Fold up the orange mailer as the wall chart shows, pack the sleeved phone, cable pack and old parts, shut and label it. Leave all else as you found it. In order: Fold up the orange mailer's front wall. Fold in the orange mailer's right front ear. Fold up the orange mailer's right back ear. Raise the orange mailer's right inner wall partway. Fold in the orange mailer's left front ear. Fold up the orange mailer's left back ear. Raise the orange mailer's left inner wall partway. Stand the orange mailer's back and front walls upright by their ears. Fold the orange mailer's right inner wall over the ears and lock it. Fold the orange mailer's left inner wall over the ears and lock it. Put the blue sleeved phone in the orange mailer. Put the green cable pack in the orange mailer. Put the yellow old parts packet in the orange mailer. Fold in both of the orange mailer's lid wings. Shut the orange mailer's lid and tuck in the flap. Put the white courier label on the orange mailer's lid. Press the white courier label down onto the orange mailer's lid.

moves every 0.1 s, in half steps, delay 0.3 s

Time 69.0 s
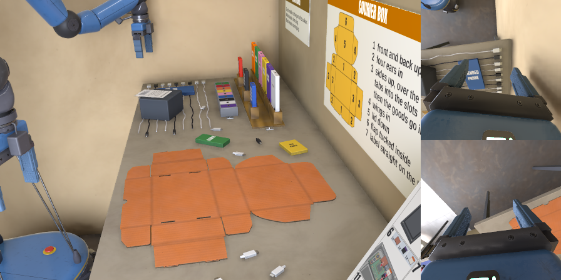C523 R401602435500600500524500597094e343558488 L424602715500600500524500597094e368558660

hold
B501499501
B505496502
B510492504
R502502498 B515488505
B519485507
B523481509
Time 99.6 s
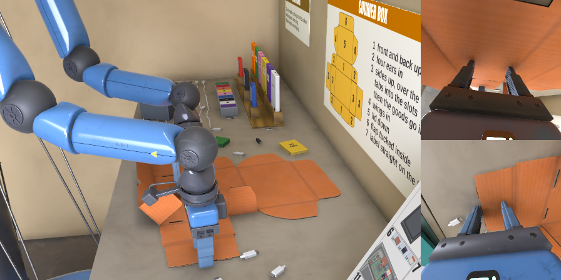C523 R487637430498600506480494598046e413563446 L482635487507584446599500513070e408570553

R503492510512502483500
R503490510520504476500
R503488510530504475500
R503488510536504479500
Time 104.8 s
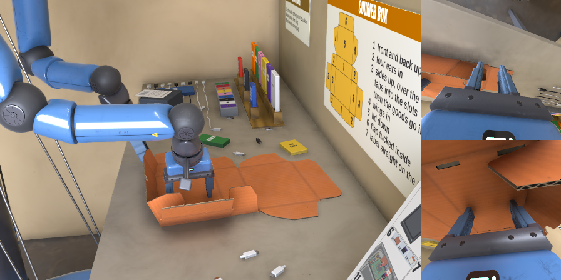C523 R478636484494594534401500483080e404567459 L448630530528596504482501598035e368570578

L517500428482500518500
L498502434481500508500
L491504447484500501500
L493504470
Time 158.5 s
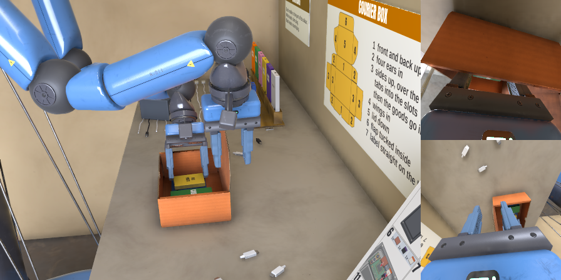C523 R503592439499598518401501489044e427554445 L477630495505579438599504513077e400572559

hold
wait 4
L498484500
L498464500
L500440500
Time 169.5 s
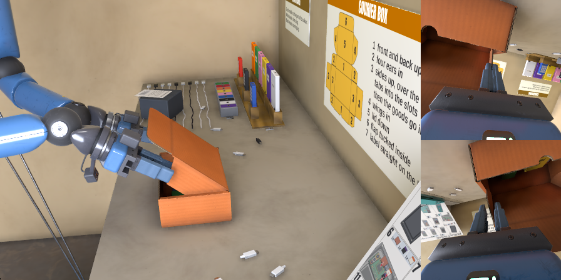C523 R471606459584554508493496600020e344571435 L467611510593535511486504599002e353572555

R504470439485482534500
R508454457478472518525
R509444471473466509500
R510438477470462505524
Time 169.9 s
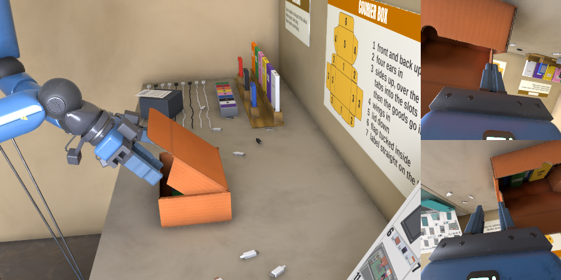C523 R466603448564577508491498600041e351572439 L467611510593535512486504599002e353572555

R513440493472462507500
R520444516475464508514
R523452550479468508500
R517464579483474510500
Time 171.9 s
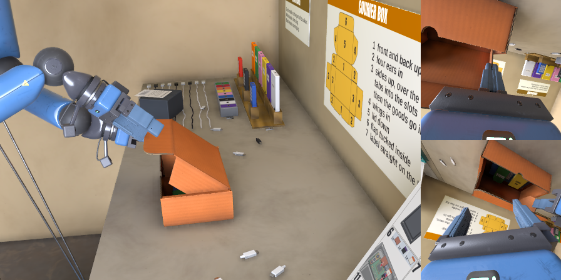C523 R462590472573568508452541577093e350572433 L467611511593534513485505599002e354572554

hold
hold
hold
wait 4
L496500500
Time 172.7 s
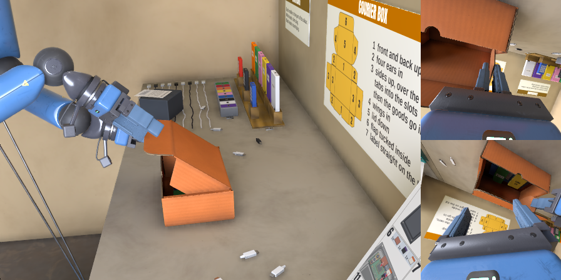C523 R462590472573568508452541578094e350572433 L467610510593534512485505599020e354572554

L492498501
L484494499500500502503
L474490496500500504500
L465488509499502510500
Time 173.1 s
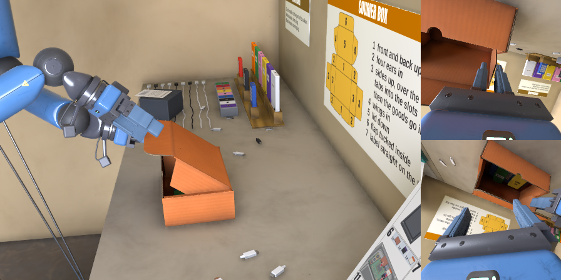C523 R462590472573568508452541578094e350572433 L466610510593534512486504599020e353572555

L461488534498502520500
L469490557499502530500
L485494574499506536491
L510496559507518535500
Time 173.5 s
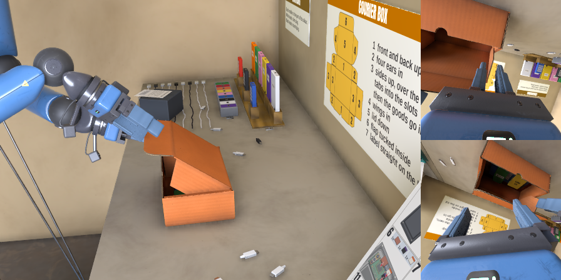C523 R462590472573568508452541578094e350572433 L460608512591540511486504599023e350572558

L535496529521532528500
L549496510528542523500
L555496505530546523494
L561496504532552523500
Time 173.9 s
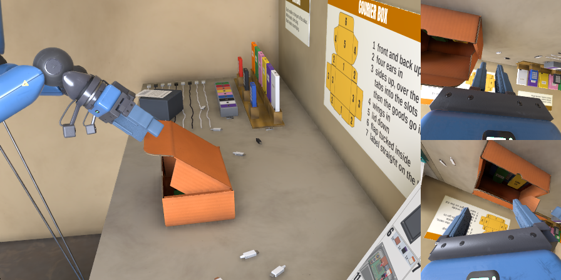C523 R462590472573568508453541578094e350572433 L459607525579561505496498600019e341570559

L565496504534556525495
L572496497535562527500
L581500486531570527500
L583508464514574523500
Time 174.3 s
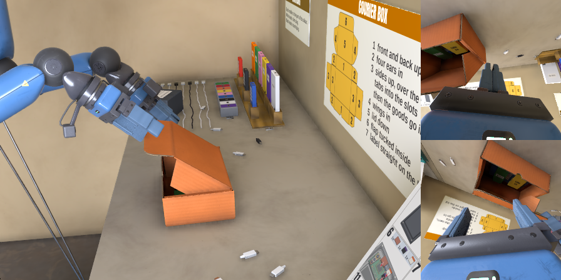C523 R462590472573568508452541578094e350572433 L471606526567574494533478592000e353573550

L581516440494574517500
L572518435481566514500
L561516440481558512500
L553516441481550510500
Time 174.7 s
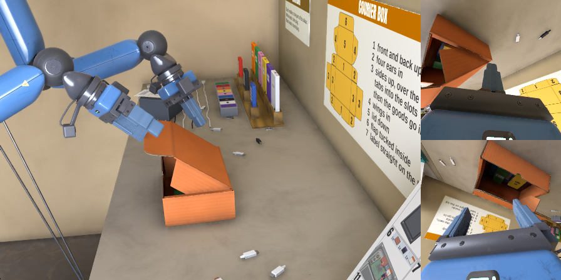C523 R462590472573568508452541578094e350572433 L489607521545586477578475558000e381571545

L540524434483538510500
L529534425485526509500
L517540420487516509500
L507542421489508507500
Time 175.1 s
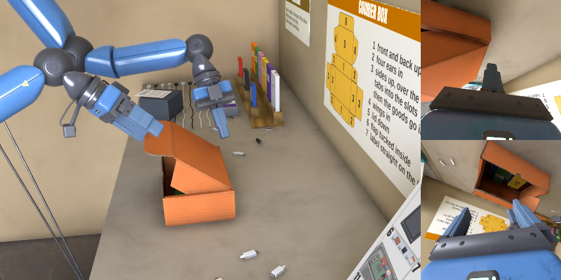C523 R462590472573568508452541578094e350572433 L502611507521584450597489523000e407561544

L496540432492504505500
L484534453
L478524476500498502500
L483514492
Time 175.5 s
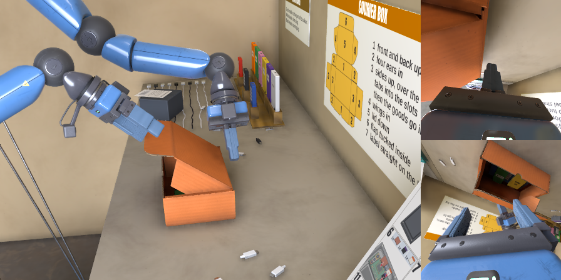C523 R462590472573568508452541578094e350572433 L505619490510579440599497512000e423549538

L494506497500500500500
hold
hold
R504518500499498486500 L494506499
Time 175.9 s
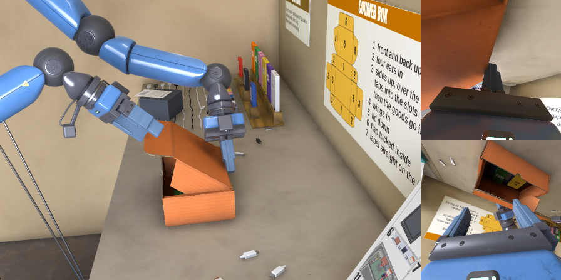C523 R462590472573568508452541578094e350572433 L503622486510579439599498513000e424548536

R506534503498496474500
R513538505491492471500 L492504497
R519534506485488471500
R525528508478484478500 L492506497
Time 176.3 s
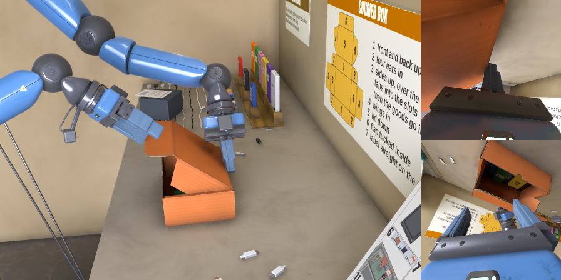C523 R462593472576564509454544577094e348572432 L503622486510579439599498513000e423548536

R527522512470482485500 L492506499
R531516513465480495500
R535510513467480507500
R533508507474486526500
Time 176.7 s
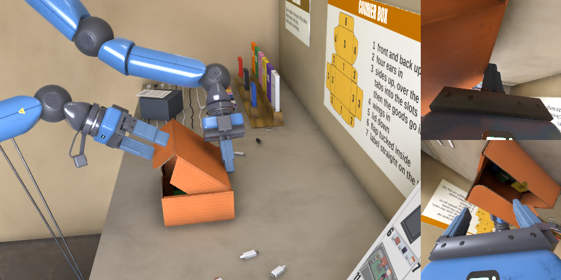C523 R466599474585551511455561565094e344571430 L502622485510579439599498513000e423549535

R526510504484494546500
R524512502489498557500
R522514502492498563500
R516514503492500567500
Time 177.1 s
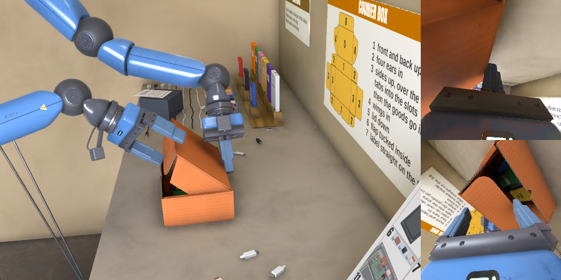C523 R472602476577563509440567545094e353572434 L502622485510579439599498513000e423549535

R510516501492500567500
R508516501494500565500
R506514499494502561500
R504508500494502547500
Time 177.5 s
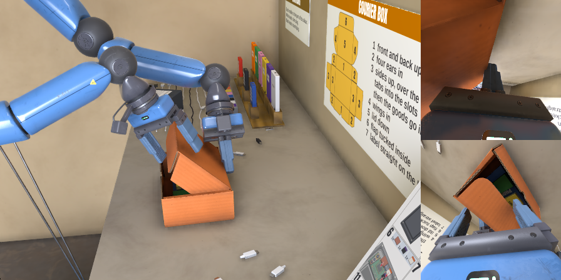C523 R476605476539592505415534540094e377572445 L502622485510579439599498513000e422549536

R500510500497502528500
R492524499502502500500
R484538497506502477500
R480544498505500469500
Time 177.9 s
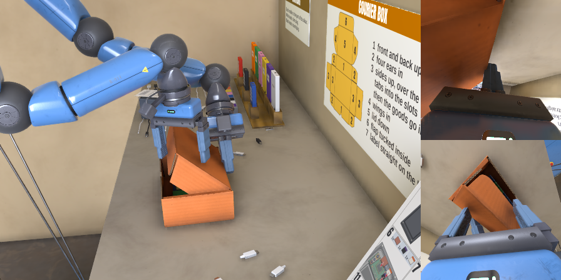C523 R477607477502600500408502539094e400564452 L502622485509579439599498513000e423549535

R482542498506502473500
R488526499505502486500
hold
hold
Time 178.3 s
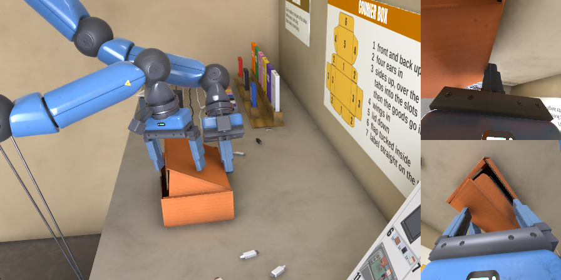C523 R474614476518598502409516539094e391568449 L502623485509579439599498513000e423549535

L498502500
hold
hold
R484496497502502500500 L503488510
R467488493 L508472523500500502510
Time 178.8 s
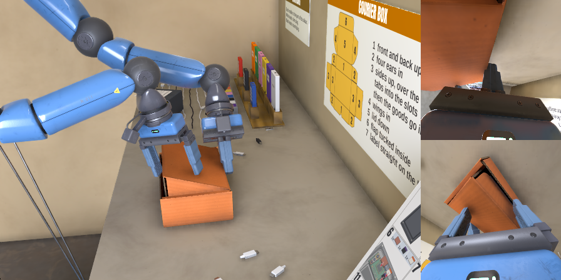C523 R473616476523597502410520539094e386570448 L501623485509579439599498513000e422549535

R455486492503502506500 L513458549494492505506
R453490494501502512500 L507454574489482507508
R468512497498502522500 L497460599483474512500
R484536499497500532500 L490468613477466516510
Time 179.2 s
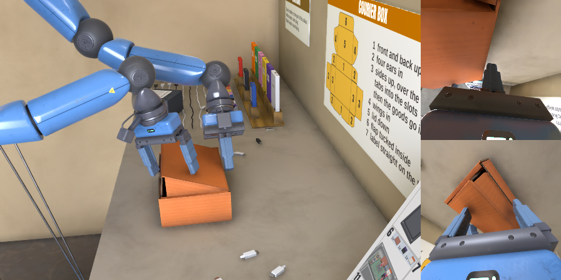C523 R470615475523597503410520539094e382571446 L502620488509579439599499513000e422550537

R494542501497500528500 L483476618473462517500
R500532502498500518500 L472482615473462517503
R500518500 L456488611474462519500
L442492608474462519504
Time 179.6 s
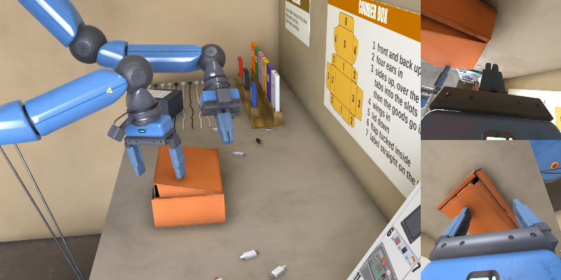C523 R463617474508600502408507540094e384570447 L502611508515572432595509531010e415556547

L436496606474462519500
L433498605474462519503
R498506500500500504500 L433500605474462519500
L435500604473462517504
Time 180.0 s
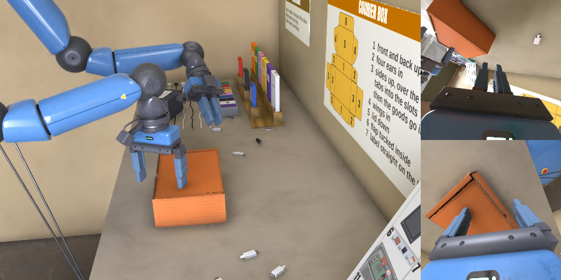C523 R464621475501600500408501540094e388569448 L493608533527561425580529553017e400564557

L434500607473462517500
L434500607474462519504
L436498606476462518500
L435500604476462518503
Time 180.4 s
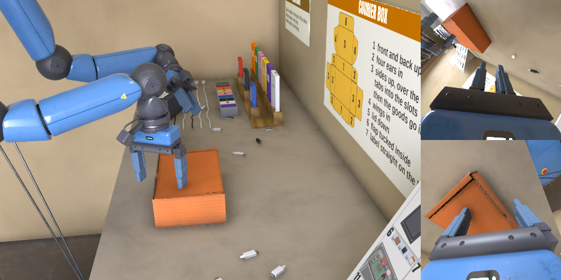C523 R464621475501600500408501540094e388569448 L478608556542550424557550565024e385569560

L435500604474462519500
L436500606474462519504
L436500608474460519500
L436500606474460519504
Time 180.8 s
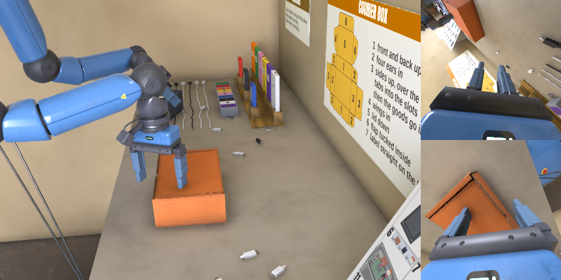C523 R464621475501600500408501540094e388569448 L463607579557542430530569566031e376571562

L434498607476462518500
L434498609476462518504
L436498608474462519500
L436500608474462521503
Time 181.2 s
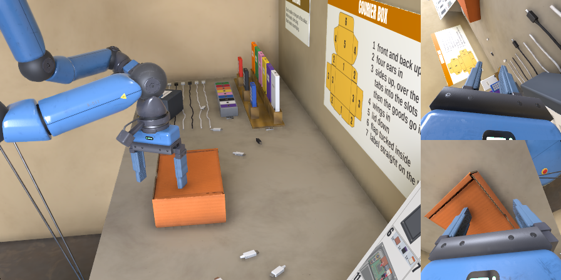C523 R464621475501600500408501540094e388569448 L448607602571537441502584555039e371571566

L436500608476462520500
L439504602476462518500
L457520574483472514500
L476538544491484507500
